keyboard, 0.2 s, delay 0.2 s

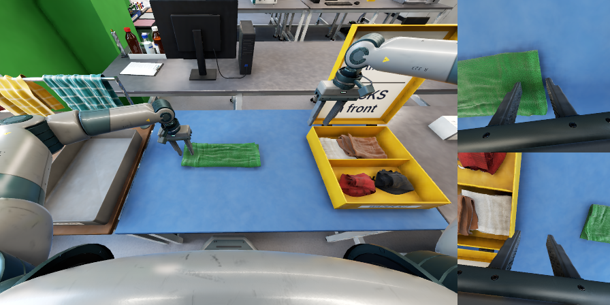R 366 437 464, 0 100 0, -100 0 1, 54. L -215 627 446, 10 99 0, -99 10 0, 50. Base. Head 0 54. Camera 654, 0 82 58, 100 0 0

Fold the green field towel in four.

L> f3
